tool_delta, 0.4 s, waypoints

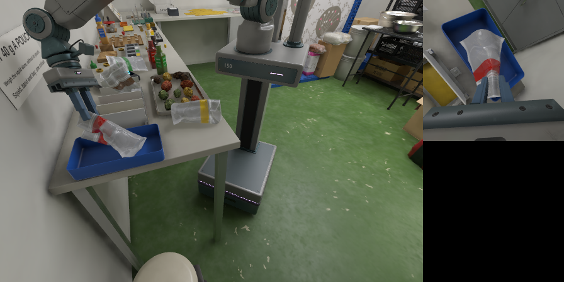R -334 297 445, 31 85 -42, -20 -37 -91, 20. Base. Camera 1236, 0 66 75, 100 0 0

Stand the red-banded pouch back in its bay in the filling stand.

R500499500500499500494 B500500500
